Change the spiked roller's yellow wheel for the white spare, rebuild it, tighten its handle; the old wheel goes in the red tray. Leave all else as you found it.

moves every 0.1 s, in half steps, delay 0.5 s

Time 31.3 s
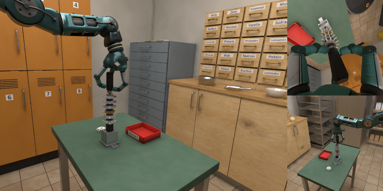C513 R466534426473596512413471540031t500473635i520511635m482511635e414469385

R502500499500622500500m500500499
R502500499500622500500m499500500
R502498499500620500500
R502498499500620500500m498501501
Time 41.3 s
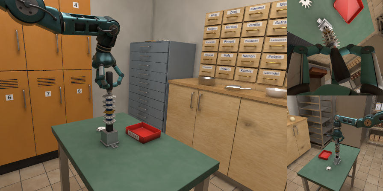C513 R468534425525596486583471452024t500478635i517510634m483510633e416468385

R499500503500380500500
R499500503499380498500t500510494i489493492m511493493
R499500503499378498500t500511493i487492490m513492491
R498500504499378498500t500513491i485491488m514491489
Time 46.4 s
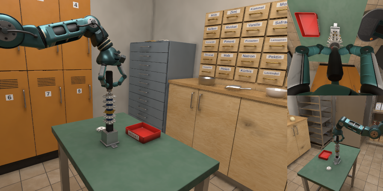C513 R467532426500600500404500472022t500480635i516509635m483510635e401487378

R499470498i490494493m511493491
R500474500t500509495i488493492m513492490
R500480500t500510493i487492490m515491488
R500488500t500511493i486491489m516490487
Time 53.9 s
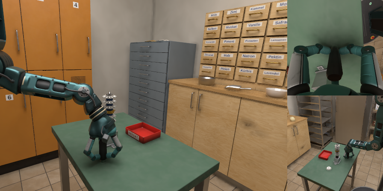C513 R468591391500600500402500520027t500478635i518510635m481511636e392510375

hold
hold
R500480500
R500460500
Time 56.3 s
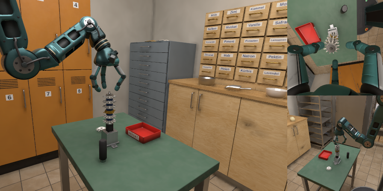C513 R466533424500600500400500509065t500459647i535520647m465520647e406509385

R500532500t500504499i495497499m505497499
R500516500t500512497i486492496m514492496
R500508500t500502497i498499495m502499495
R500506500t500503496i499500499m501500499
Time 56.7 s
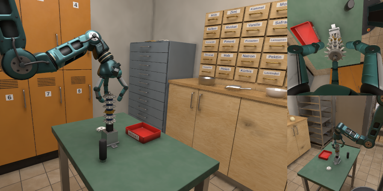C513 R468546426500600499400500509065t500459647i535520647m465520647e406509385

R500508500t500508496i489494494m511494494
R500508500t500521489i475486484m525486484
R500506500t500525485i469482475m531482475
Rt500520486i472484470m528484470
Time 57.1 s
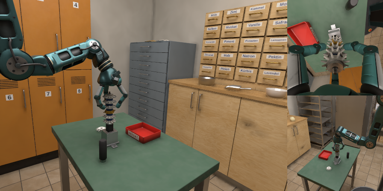C513 R468553426500600500400500509047t500467645i527516645m473516644e404509383

Rt500520481
Ri473484473
Rt500522485i473484477m527484477
Rt500518489i477487483m523487483
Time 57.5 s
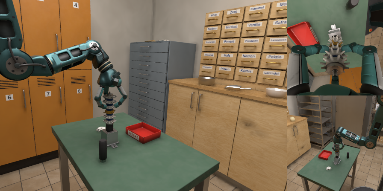C513 R468553426500600500400500509035t500475639i522513639m478513639e403509383

Rt500515492i481489488m518489488
Rt500511494i486492492m514492492
R500500500t500507496i492495495m508495495
R500484500500498500500t500506497i493496496m507496496
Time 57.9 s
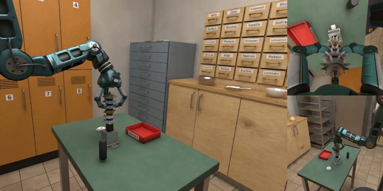C513 R468554426500600500400500509035t500474637i523513637m477513637e403509383

R500464500t500505498i494497497m506497497
R500442500t500505497
R500430500501500502500
R500428500
R497434499
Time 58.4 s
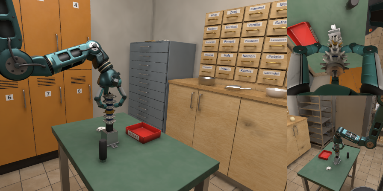C513 R468554426500600500400500509035t500474638i523513638m478513638e403509383

R477452498500506500500i493496496m507496496
R454472497500516500500t500506497
R425506495498524501500
R409536498498530501500
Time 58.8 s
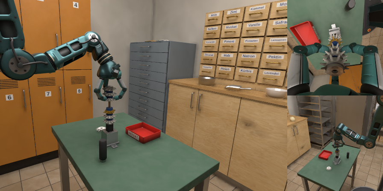C513 R467544426500600500400500508035t500474638i523513638m477513638e405509384

R409570503500532500500
R422594508500530500500
R436610510501524502500
R450618512501520502500
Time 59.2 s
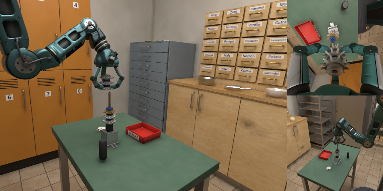C513 R463533425500600501401500513035t500474638i523513638m477513638e406509386

R464624512501516502500
R472626511501512502500
R482618508502508499500
R489608505502506499500
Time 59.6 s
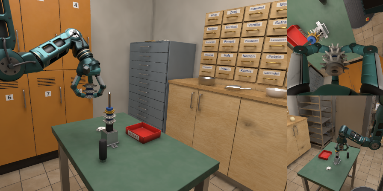C513 R445546426500600500406501534035t500474638i523513638m477513638e398510377

R497590503
R500572500
R500548500
R500530500
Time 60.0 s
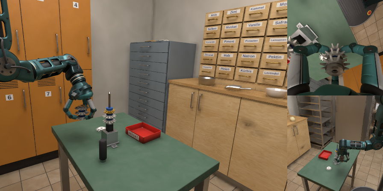C513 R437572428500600499410500544035t500474638i523513638m477513638e397510375

R500514500t500504497i495497497m505497497
Rt500500498i499499498m501499498
Rt500498499i501501499m499501499
Rt500498499i502501499m498501499
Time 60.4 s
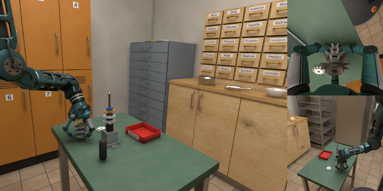C513 R435591429500600500412500547035t500474638i523513638m477513638e398510379

Rt500498499
Rt500497500i503502500m497502500
Rt500495500i504503500m496502500
Rm496503500
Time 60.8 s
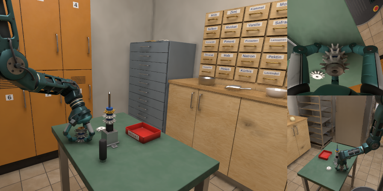C513 R435595429500600500412500547036t500474637i523513637m477513637e399510381

Rt500493501i507504501m493504501
Rt500496502i505503503m495503503
R500498500i503502504m497502504
R500494500t500499503
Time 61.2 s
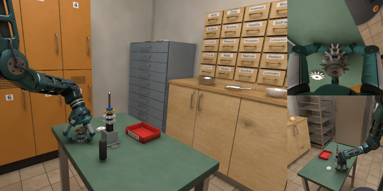C513 R435595429500600500412500547037t500473636i523513636m477513636e399510381

R500492500t500498505i502501505m498501505
R500492500t500498503i501500502m499500502
R500492500t500495506i504502506m496502506
R500492500t500496505
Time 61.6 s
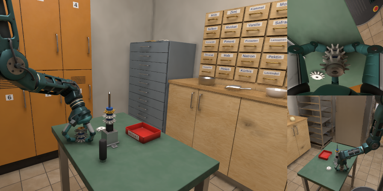C513 R435595428500600500412500547052t500466637i530517637m471517637e399510381

hold
hold
hold
hold
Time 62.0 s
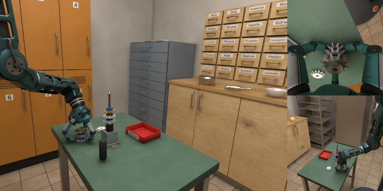C513 R435594429500600500412500547057t500464642i532519642m468518642e398510380

R500484500
R500464500
R500446500
R500436500t500502498i497498496m503498496
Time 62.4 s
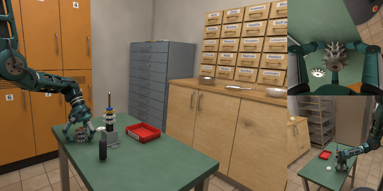C513 R435593429500600500412500547064t500460647i535520647m465520647e398510380

R503432497t500506492i495497493m505497493
R507428492
R524418485t500503495i496498493m504498493
R540406477i496498496m504498496
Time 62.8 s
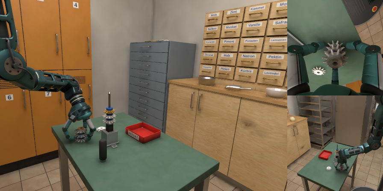C513 R435590429500600500412500547064t500460647i535520647m465520647e398510378

R554402475t500501499
R565402479t500502498m502499499
R574404488498498501500t500503497
R580408496t500502499i499499499
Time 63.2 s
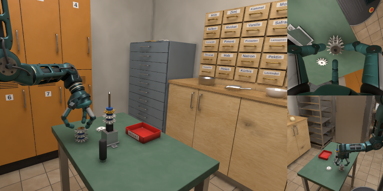C513 R436576428500600500412500547054t500465640i530518641m470518641e396510375

R579420505497498499500t500503501i494496497m506496497
R574432512499498498500t500500501i499500500m501500500
R558450515t500502499i497498499m503498499
R537468514500498500500t500500498i503502501m497502501
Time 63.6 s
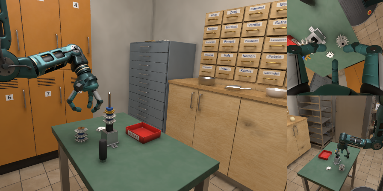C513 R446556423500600501412499547047t500467638i527516637m473516637e397510376

R518484509t500500499
hold
R500500500
hold
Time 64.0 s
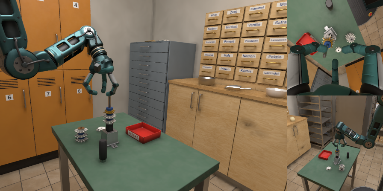C513 R462539424500600500411499545040t500469638i524514635m477514635e407509387

hold
hold
hold
R500514500499500498500
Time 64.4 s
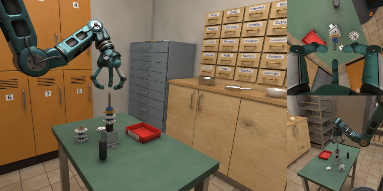C513 R467534426499600500410499545044t500470636i526515636m474515636e412507391

R500532500
R500556500
R500572500500502500500
R500578500
R500574500
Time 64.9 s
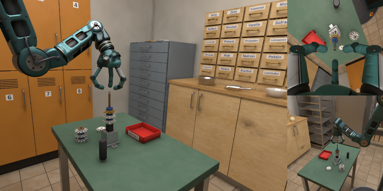C513 R467535426500600500410500545044t500469636i526515636m474515636e411507391

R500558500
R501540502
R500520500
hold
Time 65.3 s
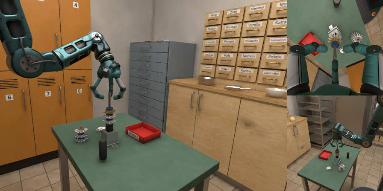C513 R467547426500600500411500545044t500469636i526515636m474515636e409508389

hold
Rt500504500i498499500m502499500
Rt500506500i496498500m504498500
Rt500505500
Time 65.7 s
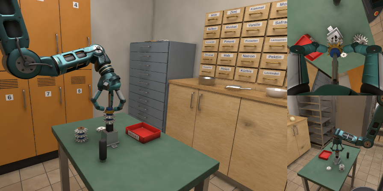C513 R468558426500600500411500545044t500469636i526515636m474515636e407509387

Rt500501499i498499499m502499499
Rt500507496i489494494m511494494
Rt500500499i497499499m502499499
Rt500506497i490494495m510494495
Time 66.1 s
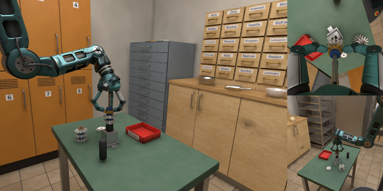C513 R468558426500600500411500545042t500471636i526515636m474515636e407509386

Rt500497503i504502504m496502504
Rt500499502i503502503m497502503
R500500500500498500500t500501500i498499500m502499500
Rt500512494i484491490m516491490
